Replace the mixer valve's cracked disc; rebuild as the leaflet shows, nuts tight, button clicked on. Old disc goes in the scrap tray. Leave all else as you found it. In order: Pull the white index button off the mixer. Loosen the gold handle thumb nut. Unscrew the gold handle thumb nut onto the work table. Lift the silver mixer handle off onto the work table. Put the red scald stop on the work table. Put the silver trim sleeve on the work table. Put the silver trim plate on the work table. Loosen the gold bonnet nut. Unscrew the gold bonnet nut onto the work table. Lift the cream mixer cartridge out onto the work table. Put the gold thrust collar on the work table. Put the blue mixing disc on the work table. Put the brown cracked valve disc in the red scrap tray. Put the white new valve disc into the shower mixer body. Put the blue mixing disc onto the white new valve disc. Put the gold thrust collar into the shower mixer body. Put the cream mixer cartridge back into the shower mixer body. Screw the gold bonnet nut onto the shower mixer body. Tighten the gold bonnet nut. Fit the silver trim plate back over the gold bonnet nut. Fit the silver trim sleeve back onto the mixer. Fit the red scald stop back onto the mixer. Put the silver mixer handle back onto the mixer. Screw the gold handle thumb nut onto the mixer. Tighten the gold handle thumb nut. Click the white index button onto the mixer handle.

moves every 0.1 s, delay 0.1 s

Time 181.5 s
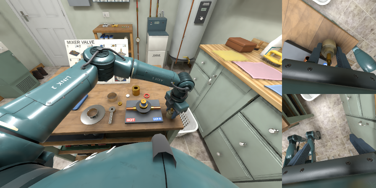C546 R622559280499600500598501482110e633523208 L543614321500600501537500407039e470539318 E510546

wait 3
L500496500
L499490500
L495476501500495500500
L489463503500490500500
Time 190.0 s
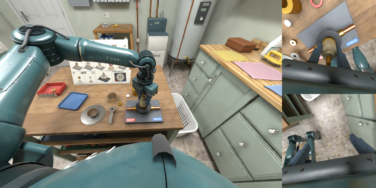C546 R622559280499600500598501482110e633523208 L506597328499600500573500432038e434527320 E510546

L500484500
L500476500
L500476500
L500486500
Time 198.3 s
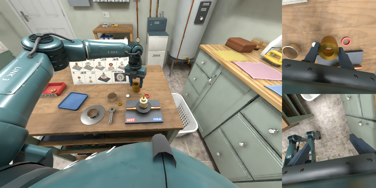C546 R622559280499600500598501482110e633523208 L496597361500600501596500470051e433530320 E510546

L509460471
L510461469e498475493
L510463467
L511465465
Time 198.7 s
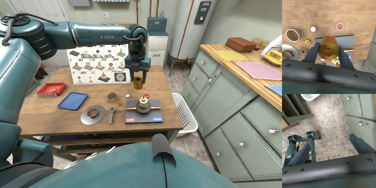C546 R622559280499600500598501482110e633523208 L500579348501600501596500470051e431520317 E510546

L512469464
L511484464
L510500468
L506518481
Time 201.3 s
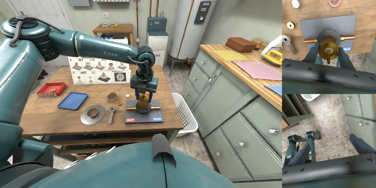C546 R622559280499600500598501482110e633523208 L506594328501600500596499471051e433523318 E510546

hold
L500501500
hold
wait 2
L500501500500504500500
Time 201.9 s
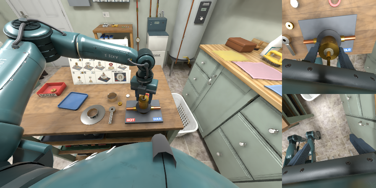C546 R622559280499600500598501482110e633523208 L506595328501600500596499471051e433524319 E510546

L500501500500523500500
L500501500500544500500
L500501500500554500500
L500501500500555499500
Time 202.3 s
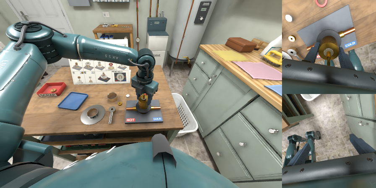C546 R622559280499600500598501482110e633523208 L506595328500600500574500433051e433525319 E510546

L499501500499555499500e500505501
L499501501499555499500
L499501501499555499500
L499501501499555499500
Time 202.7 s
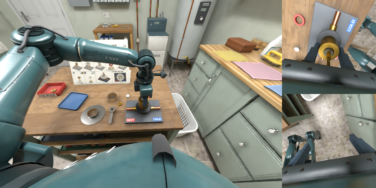C546 R622560280499600500598501482110e633523208 L506596328500600501501501400051e433527319 E510546

L499501501499555499500e499503500
L499501502499555500500
L499501502499555500500
L499501502499555500500
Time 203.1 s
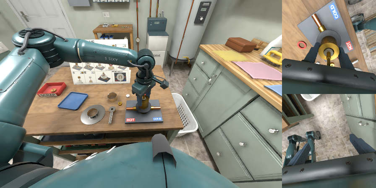C546 R622559280499600500598501482110e633523208 L506595328501600500427501431051e432529320 E510546

L499501503499555500500
L500501503500555500500e502504501
L500501503500555500500
L500502503500555500500
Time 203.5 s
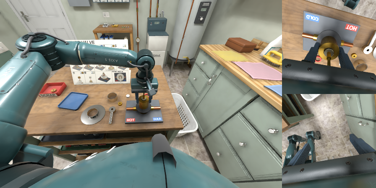C546 R622559280499600500598501482110e633523208 L506596328500600500400500507051e432531320 E510546

L501501503500555499500e500502500
L501501503500555499500
L501502503500555499500
L502501502499551499500
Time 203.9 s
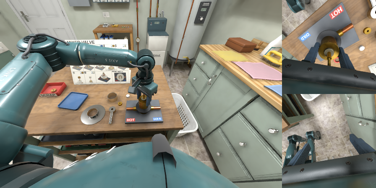C546 R622559280499600500598501482110e633523208 L506596328500600500438500578051e432532320 E510546

L502501502499532499500
hold
hold
hold
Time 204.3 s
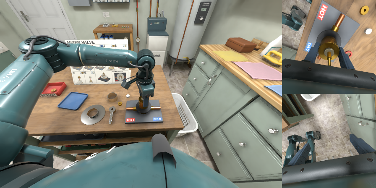C546 R622559280499600500598501482110e633523208 L506596328499600500472500596051e432533320 E510546

hold
L502500502499500499510
hold
hold
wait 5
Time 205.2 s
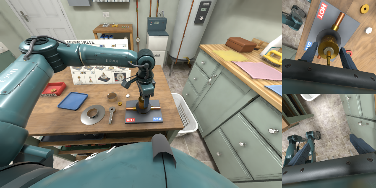C546 R622559280499600500598501482110e633523208 L506596328500600500472500596061e432533320 E510546

L500500500500496499500
L500500500500477500500
L500500500500456501500e502496500
L500500500500446501500
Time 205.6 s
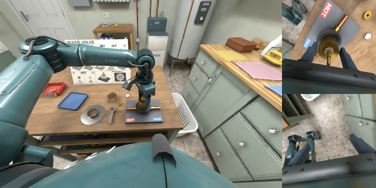C546 R622559280499600500598501482110e633523208 L506596328500600499450501587061e431533320 E510546

L500500500501445500500
L500500500501445500500e499494499
L500500500500445500500
L500500499500445501500
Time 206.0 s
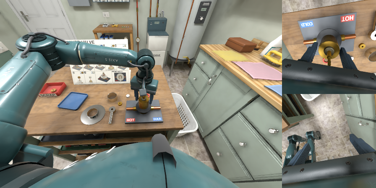C546 R622559280499600500598501482110e633523208 L506595328500600500402500522061e432531320 E510546

L500500500500445501500
L500500500500445500500
L500500500500445500500e499493499
L500500500500444500500
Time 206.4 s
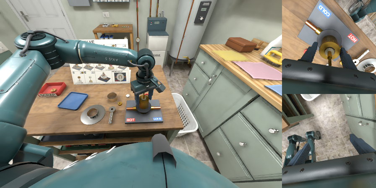C546 R622559280499600500598501482110e633523208 L506595328500600500418500443061e432530320 E510546

L500500500500444501500
L500500500500445501500
L500500500501445501500
L500500500501445500500
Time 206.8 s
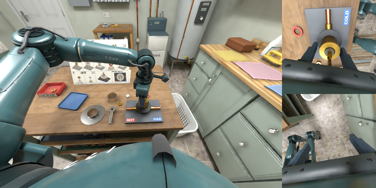C546 R622559280499600500598501482110e633523208 L506596328500600500487500401061e432528319 E510546

L500500500500445500500
L500500500500445501500e502492499
L500500500500445501500
L501499500500445500500
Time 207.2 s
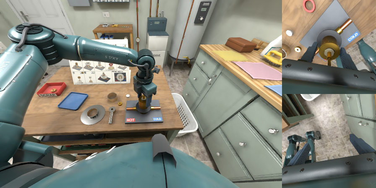C546 R622559280499600500598501482110e633523208 L506596328500600500564500423061e433526319 E510546

L500500500500445500500
L499500500500445501500
L500500500500444501500e503490498
L500500500501444501500
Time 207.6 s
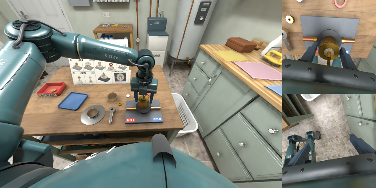C546 R622559280499600500598501482110e633523208 L506596328500600499600500496061e433524319 E510546

L500500500500445501500
L500500500500445500500
L500500500500445501500
L500500500500445501500
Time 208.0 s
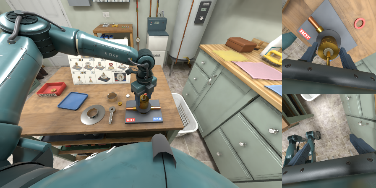C546 R622559280499600500598501482110e633523208 L506596328500600500570500571061e434520318 E510546

L500500500500449500500
L500500500500468500500
L500500500500488500500
hold
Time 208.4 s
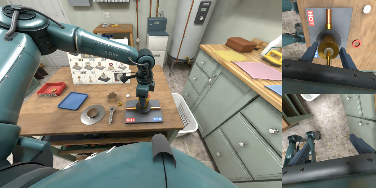C546 R622559280499600500598501482110e633523208 L506596328501600500518500598061e435518317 E510546

L500500500500500500460
L500500500500501500460
L500500500500501500460
L500500502501500500460
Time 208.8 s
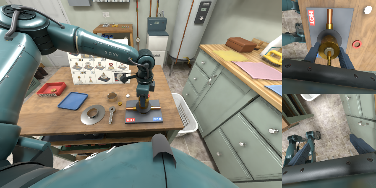C546 R622559280499600500598501482110e633523208 L506596328501600499518500598051e435518317 E510546

L500500502500504500490
L500500502500523500490
L500500501500544500490
L500500502500554499500e498505501
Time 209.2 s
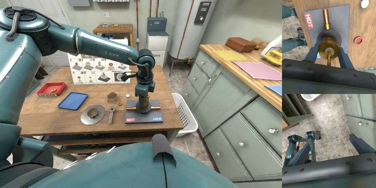C546 R622559280499600500598501482110e633523208 L506596328500600500540500592051e435518318 E510546

L500500502500556499500
L500500502500556499500
L500500502500556499500
L500500502500556499500
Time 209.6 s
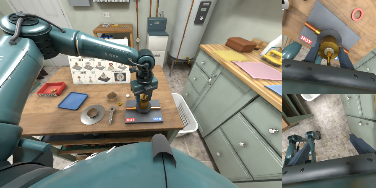C546 R622559280499600500598501482110e633523208 L506596328500600499595500532051e434521318 E510546

L500500502500556499500
L501500502500556499500e498505501
L501500502500556498500
L501500502500557498500
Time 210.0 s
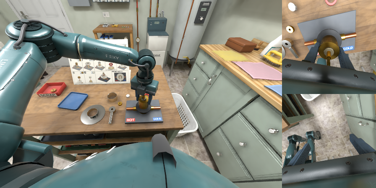C546 R622559280499600500598501482110e633523208 L506596328499600500588501452051e434524319 E510546

L501500502499557498500
L501500502499556498500e496504500
L501500501499556498500
L501500501499556498500
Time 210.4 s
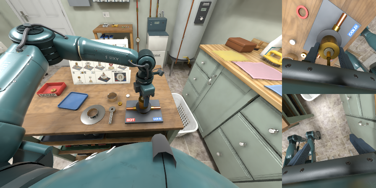C546 R622559280499600500598501482110e633523208 L506596328499600500523500403051e433526319 E510546

L501500501499556499500
L501500501499556499500
L501500501498557499500
L501500501498557499500e499502500
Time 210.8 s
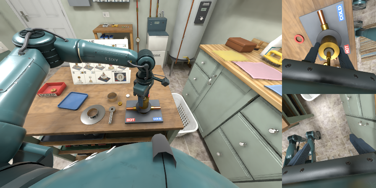C546 R622559280499600500598501482110e633523208 L506596328500600501444501417051e432529320 E510546

L501500501499556500500
L501500501499556500500
L501500501499556500500
L501500501500556500500
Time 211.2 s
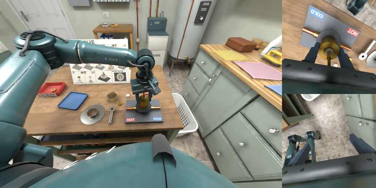C546 R622559280499600500598501482110e633523208 L506595328501600500401500486051e432530320 E510546

L501500501500557500500
L501500501500557499500e499500500
L501500501500556499500
L501500501499556499500
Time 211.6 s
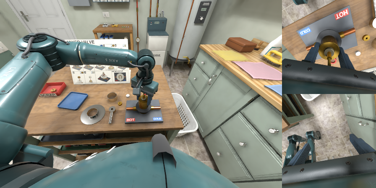C546 R622559280499600500598501482110e633523208 L506596328500600500423500564051e432532320 E510546

L501500501499553499500
L501500501499533499500
L501500501499512499500
hold
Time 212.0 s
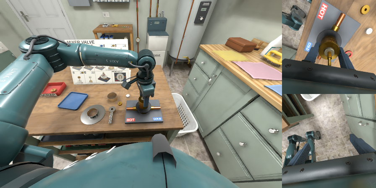C546 R622559280499600500598501482110e633523208 L506596328499600500473500596051e432533320 E510546

hold
L501500501499501499511
hold
hold
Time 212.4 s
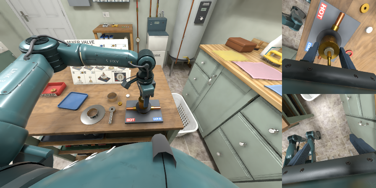C546 R622559280499600500598501482110e633523208 L506596328500600500474500597060e432533320 E510546

hold
L500499500500496500500
L500500500500477500500
L500500500500456500500
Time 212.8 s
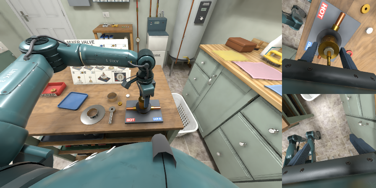C546 R622559280499600500598501482110e633523208 L506596328500600500468500595062e432533320 E510546

L499500500500446500500e499494499
L500500500501445501500
L500500500500445501500
L500500500500445500500
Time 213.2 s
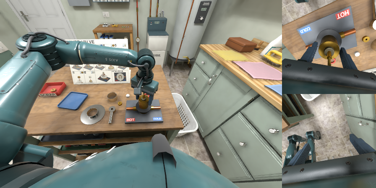C546 R622559280499600500598501482110e633523208 L506595328500600500415500553062e432531320 E510546

L500500500500444500500
L500500500500444501500
L500500500500445501500
L500500500501445501500e500492499
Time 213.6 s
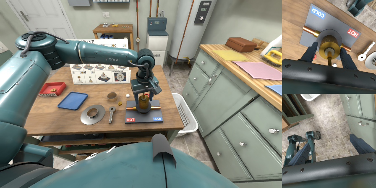C546 R622559280499600500598501482110e633523208 L506595328500600499407500462062e432531320 E510546

L500500500501445500500
L500500500500445500500
L500500500500444500500
L500500500500444501500
